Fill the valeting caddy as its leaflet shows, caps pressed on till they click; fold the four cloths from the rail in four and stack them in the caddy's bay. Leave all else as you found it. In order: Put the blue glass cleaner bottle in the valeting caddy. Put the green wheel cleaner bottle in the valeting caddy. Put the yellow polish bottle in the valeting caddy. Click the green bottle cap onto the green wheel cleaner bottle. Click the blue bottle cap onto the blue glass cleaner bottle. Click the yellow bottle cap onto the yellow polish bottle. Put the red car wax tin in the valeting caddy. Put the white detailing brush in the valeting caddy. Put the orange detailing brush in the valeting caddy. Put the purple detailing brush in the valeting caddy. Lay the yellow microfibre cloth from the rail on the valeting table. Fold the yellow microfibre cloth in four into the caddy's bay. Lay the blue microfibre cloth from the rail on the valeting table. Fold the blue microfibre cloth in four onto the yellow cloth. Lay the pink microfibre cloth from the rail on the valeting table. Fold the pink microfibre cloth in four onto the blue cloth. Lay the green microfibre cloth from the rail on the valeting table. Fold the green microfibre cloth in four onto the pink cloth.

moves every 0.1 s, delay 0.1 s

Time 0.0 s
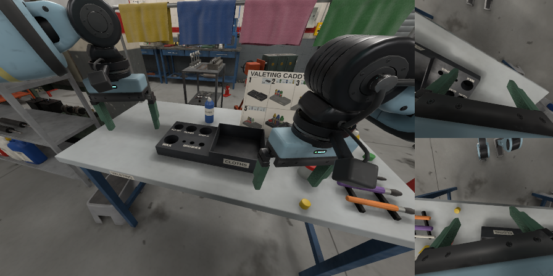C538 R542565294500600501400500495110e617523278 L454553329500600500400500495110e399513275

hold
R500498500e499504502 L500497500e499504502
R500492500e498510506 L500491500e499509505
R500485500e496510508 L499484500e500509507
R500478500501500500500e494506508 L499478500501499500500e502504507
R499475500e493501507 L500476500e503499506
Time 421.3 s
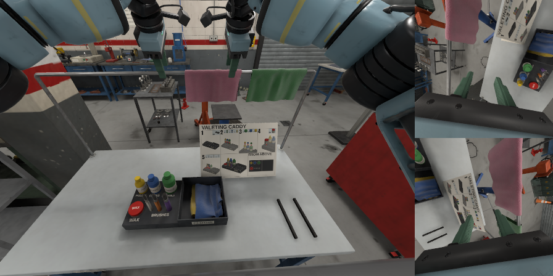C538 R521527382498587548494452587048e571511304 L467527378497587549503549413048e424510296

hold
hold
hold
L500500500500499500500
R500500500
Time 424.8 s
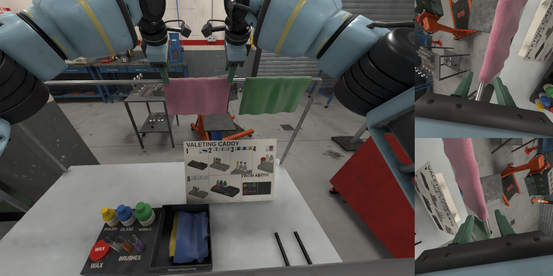C538 R521534388497587550495450586048e570515307 L467534385498587550505550414048e426515299

R500508506 L501508505
R500505504 L500504503
hold
L500501500
hold
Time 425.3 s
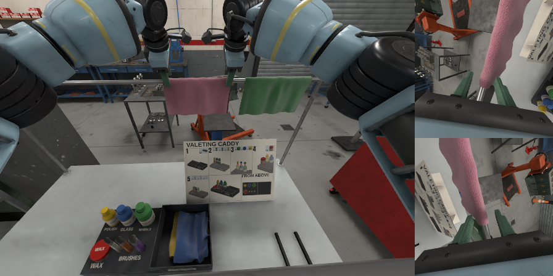C538 R521538390497587550495450586048e569517307 L467538388498586550505550414048e427517300

hold
R500500501 L500500501
R500499502 L500499502
R499498503 L499498503
R499497504 L499498504
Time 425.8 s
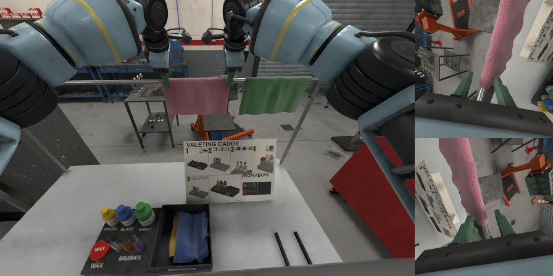C538 R521538391497587550495450586048e569517308 L467538388498586550505550414048e427517300

R500497505 L499498505
R500498505 L500498505
R500499504 L501500504
R500501503 L500501503
R500502504500500500497 L499503503
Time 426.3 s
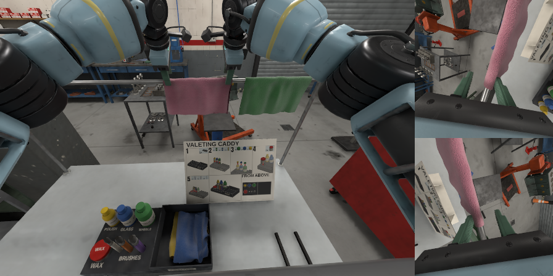C538 R520537393497587550495450587049e565517308 L466537390498587550505550414048e431517300

R500504504500500500497 L500504504
R500504505 L500505504
R501504506 L500504504
R500504505 L499504504
R500503505 L500504504
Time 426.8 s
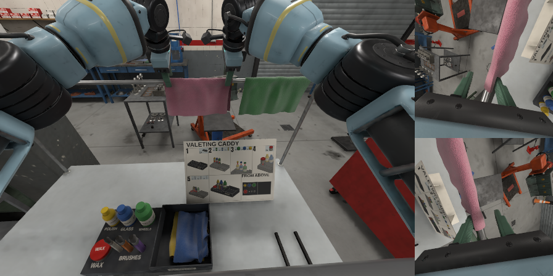C538 R520539394497587549495451587046e564518308 L466538392498586550505550414048e432518301

R500502505 L500503504
R500502505 L500502503
hold
L499501502
hold
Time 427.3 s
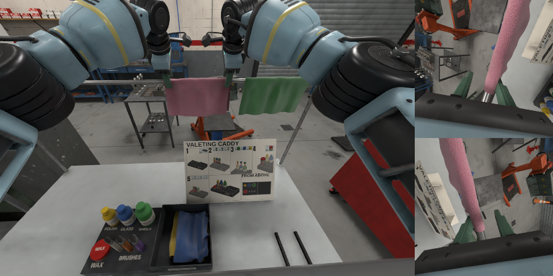C538 R520540395497587549495451587046e563519309 L466540393498586550505550414048e432519302

L500501502
hold
hold
hold
hold
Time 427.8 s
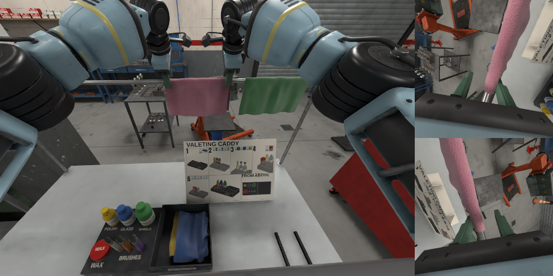C538 R520540395497587549495451587046e563519309 L466540393498586550505550414048e432519302

hold
hold
hold
R501500502 L500501500
R501501500 L500502499500500500497
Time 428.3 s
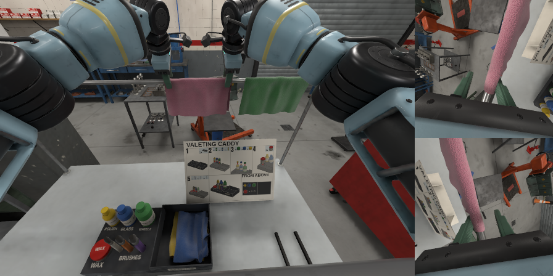C538 R520540395497587549495451587046e563519309 L466540393498586550505550414048e432519302

R501502497 L500503496
R501503494501500500496 L500503494499500500494
R501500493 L500500492
R500498493 L501497492500500500500
R500497494 L501497494
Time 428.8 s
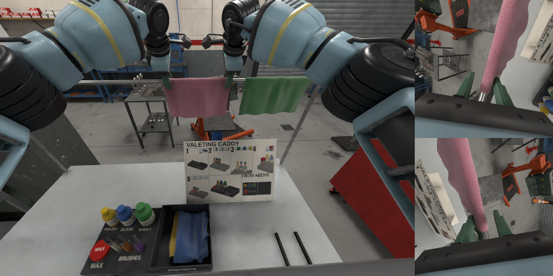C538 R521541392497586550495450586042e568519308 L466541390497587550505550413042e428519301

R500498496 L500498496
R500499498 Le498496498
hold
hold
hold
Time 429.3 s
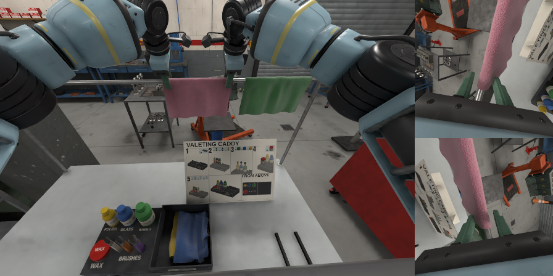C538 R521540390497586550495450586042e570518308 L467540388497587550505550413042e426517300

hold
R500500500500500500497 L500500500500500500497
L500500500500500500496
L500500500500500500497
hold
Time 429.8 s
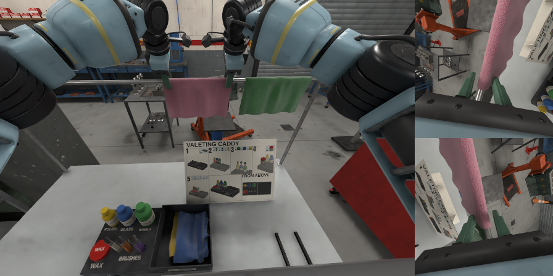C538 R521540390497586550495450586039e570518308 L467540388497587550505550413038e426517300

R500500500500500500497 L500500500500500500497
hold
R500500500500500500497 L500500500500500500497
hold
R500500500500500500497 L500500500500500500497
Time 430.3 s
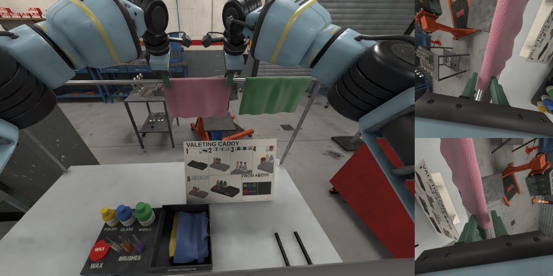C538 R521540390497586550495450586033e570518308 L467540388497587550505550413030e426517300

hold
R500500500500500500497 L500500500500500500497
hold
R500500500500500500497 L500500500500500500497
hold
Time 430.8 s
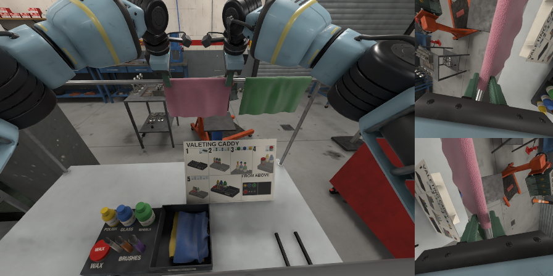C538 R521540390497586550495450586027e570518308 L467540388497587550505550413024e426517300

R500500500500500500497 L500500500500500500497
hold
R500500500500500500497
hold
hold
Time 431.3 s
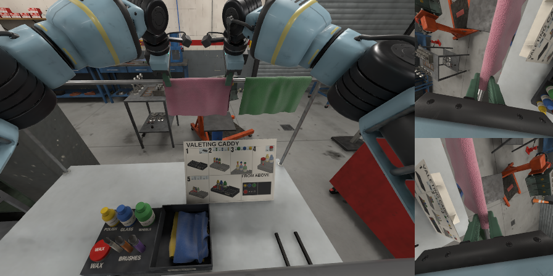C538 R521540390497586550495450586019e570518308 L467540388497587550505550413019e426517300

hold
hold
hold
hold
R500499499 L500499499
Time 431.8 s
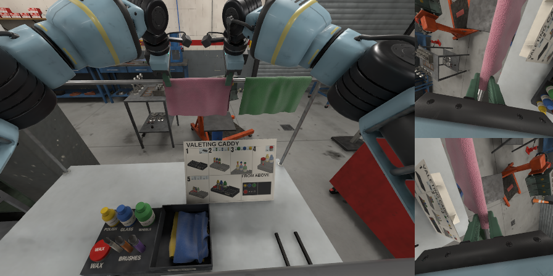C538 R521540390497586550495450586019e570518308 L467540388497587550505550413019e426517300

R500498499 L500498499
R500497498 L500497499
R500496498 L500497498500500500497
R500496498 L500496498501500500496
R500497498 L500496498501500500508
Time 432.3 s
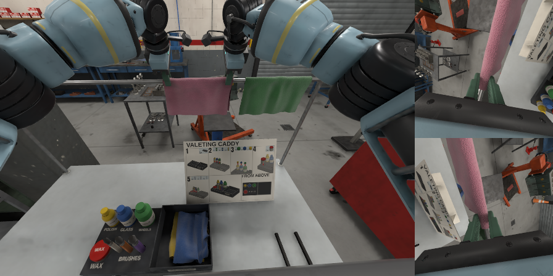C538 R521539389497587550495450586019e570518307 L467539387497587550505550413018e426517300

R500497498 L500496498500500500500
R501497498 L500496498
R501498499500500500497 L500497498
R500500500 L500499499
R499500500499500500497 L500500500500500500497
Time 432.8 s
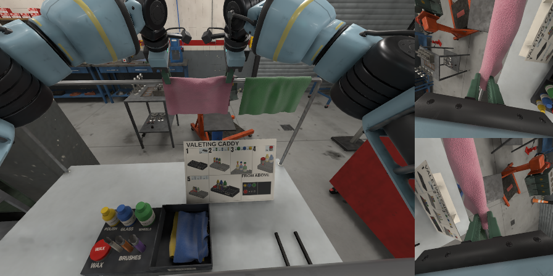C538 R521537389497586550495450586016e570517308 L467537387497586550505550414017e426516300

L500499500
R500500500500500500497 L500498499
R500499499 L500499499500500500497
R501499500500500500497 L500498499
R500498499 L500498499500500500497
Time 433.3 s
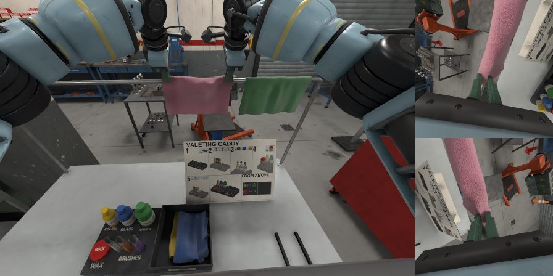C538 R521536388497587550495450586006e570517307 L467537386497586550505550414011e425516299

R500498499500500500497 L500498499
L500499500499500500497
R500498500 L500498500
R500497500 L500498501
R500498500
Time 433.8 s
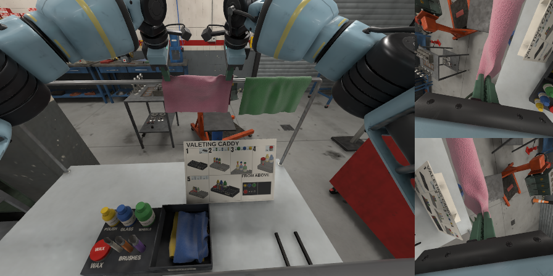C538 R521536388497587550495450586003e570516307 L467536385498587549505549413003e426515299

R500499500500500500508 L499499501
L499499501501500500508
hold
R500500500
hold
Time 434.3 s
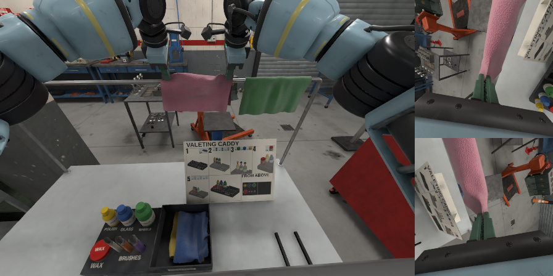C538 R521535388497587550495450586003e570516307 L467535385498587550505550413003e425515299

hold
L500501501
hold
hold
hold
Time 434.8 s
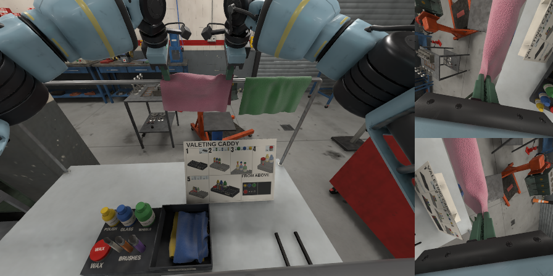C538 R521535387497587550495450586003e571516307 L467535385498587550505550413003e425515299

hold
hold
hold
hold
hold
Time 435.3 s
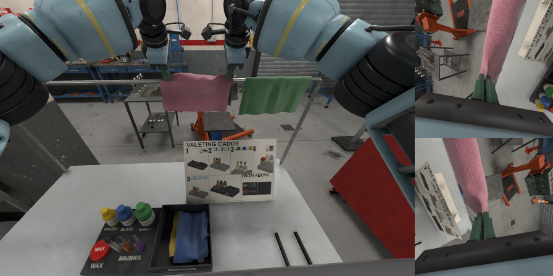C538 R521535387497587550495450586003e571516307 L467535385498587550505550413003e425515299

hold
R500500501500500500504 L500500501500500500504
R500498500 L500499501
R500495499501500500500 L499496500501500500500
R501490498503500500500 L499491498503500500500
R502486497504500500500 L499486497504500500500
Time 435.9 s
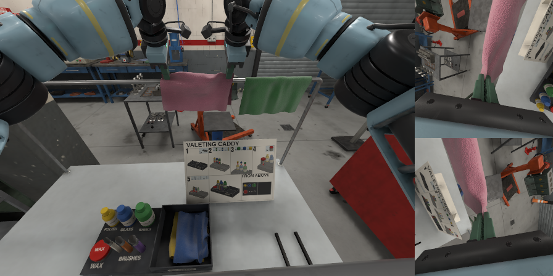C538 R521534387497586551495449586003e571515306 L467534385497586551505551414003e425514298

R501483496504500500500 L499482495505500500500
R502481495505500500500 L499480495505500500500
R502482494505500500500 L499481495505500500500
R502483494505500500500 L499483494505500501500
R501484492505500501500 L500484492505500501500e491490491
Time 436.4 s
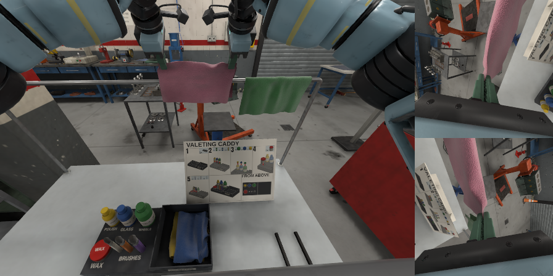C538 R522524385497581558495442581003e574512304 L466524382497581558504558419003e422511296

R501485490504500501500 L500485489504500500500
R502486488503500500500 L500485487503500500500
R501488486502500500500 L500488486502500500500
R501489484502500500500 L500487484502500500500
R501489483502500500500 L501488483502500500500
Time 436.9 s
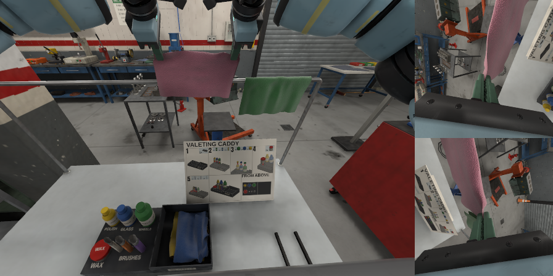C538 R523517378496577563496437577003e579508301 L466517376497577563504563423003e417507292

R501489482502500500500 L502489482502500500500
R501490482502500500500 L501490482502500500500
R501492484 L501492484502500500500
R501493487501500500500 L501493487502500500500
R500496491 L500494491
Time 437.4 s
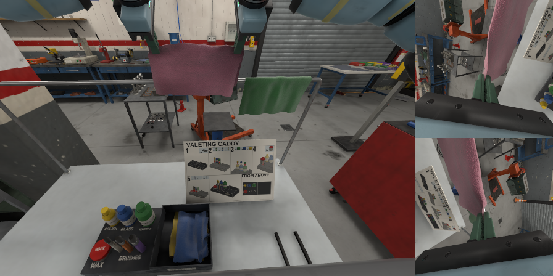C538 R523512369496575566496434575003e584505298 L467512367497575566504566425003e412504288

R500497494501500500500 L500496494
Le499497497
hold
hold
hold
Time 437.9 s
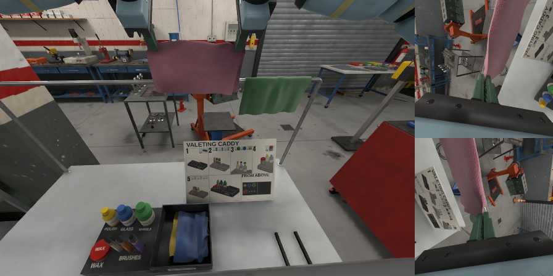C538 R523510367496574567496433574003e586504297 L467511365497575566504566425003e411502287

L500500500501500500500
hold
hold
hold
hold
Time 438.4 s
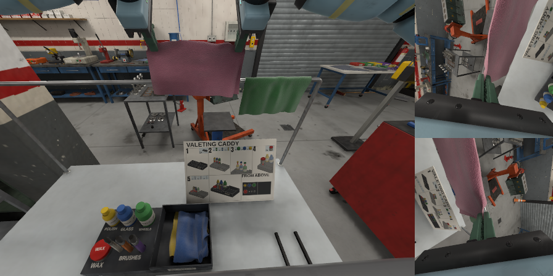C538 R523511367496574567496433574003e586504297 L467511365497574567504567426003e411502287

hold
hold
hold
B500501500
B499504500
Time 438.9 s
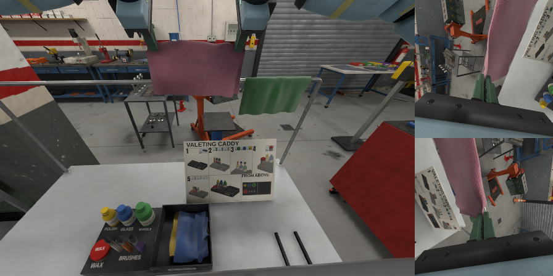C538 R523511367496574567496433574003e586504297 L467511365497574567504567426003e411502287

B498507500
B497509500
B497511500
B496514500
B496517500
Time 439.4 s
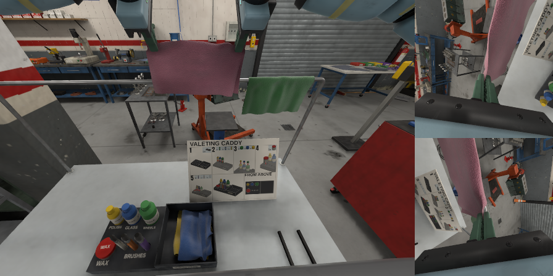C538 R523511367496574567496433574003e586504298 L467511365497574567504567426003e411502287

B495519500
B494521501
B494523501
B494525500
R500500500 B493528500
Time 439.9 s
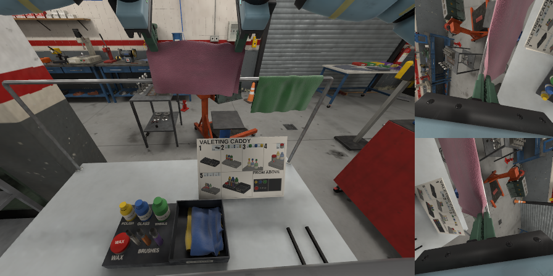C538 R523510367496574567496433574003e587504298 L467511365497574567504567426003e412502287

B492530500
B492531500
B491533500
B491534501
B490535501
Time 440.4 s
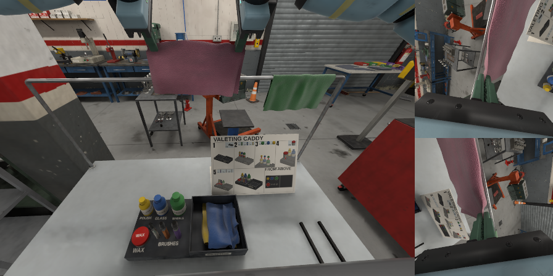C538 R523511367496574567496433574003e588504298 L467511365497574567504567426003e412502287

B490536501
B490538500
B490539500
B490540500
B489540501
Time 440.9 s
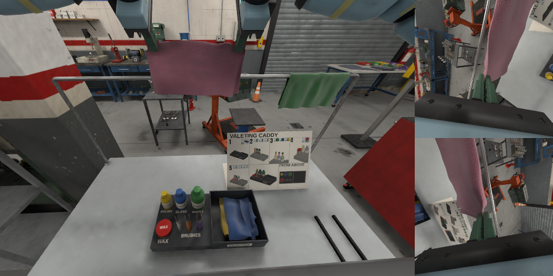C538 R523511367496574567496433574003e588504298 L467511365497574567504567426003e413502287

B489540501
B489540500
B490541500
B490540501
B489540501
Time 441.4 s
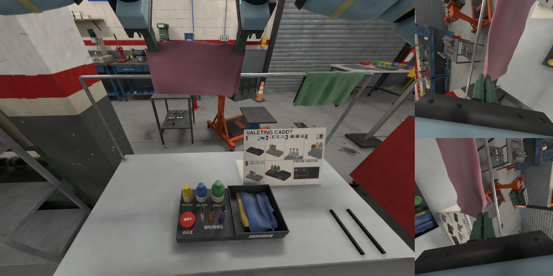C538 R523511367496574567496433574003e588504298 L467511365497574567504567426003e413502288

B489539500
B490539500
B490538500
B490537501
B490536501
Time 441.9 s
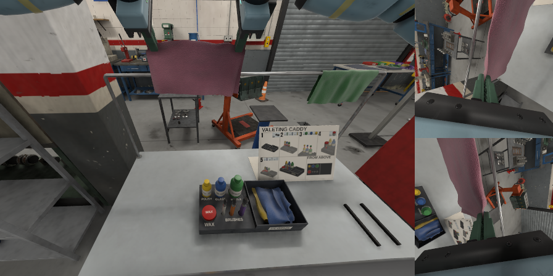C538 R523511367496574567496433574003e588504298 L467511365497574567504567426003e413502287

B491535500
B492533500
B492531500
B492529501
B492528500
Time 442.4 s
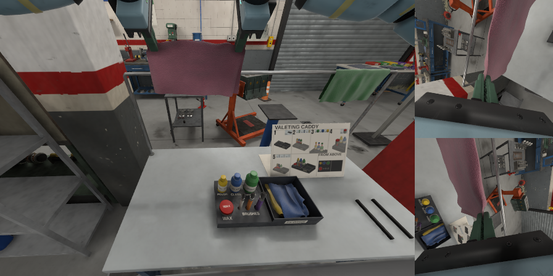C538 R523511367496574567496433574003e588504298 L467511365497574567504567426003e412502287

B493526500
B494524500
B494521501
B495519501
B496517500
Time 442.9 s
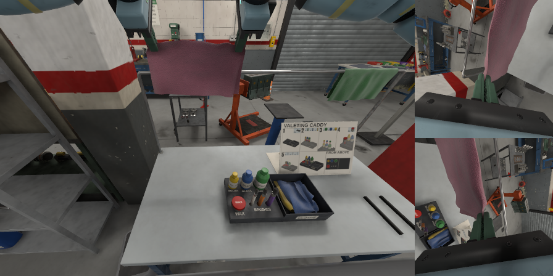C538 R523511367496574567496433574003e587504297 L467511365497574567504567426003e412502287

B496515500
B497512500
B497509500
B498507500
B499504500
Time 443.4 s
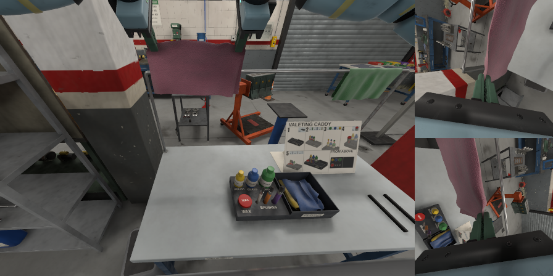C538 R523511367496574567496433574003e587504297 L467511365497574567504567426003e411502287

hold
hold
hold
hold
hold
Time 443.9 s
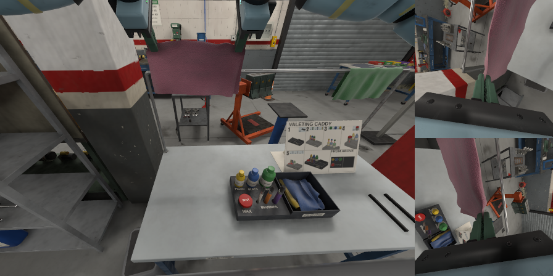C538 R523511367496574567496433574003e586504297 L467511365497574567504567426003e410502287

hold
hold
hold
hold
hold
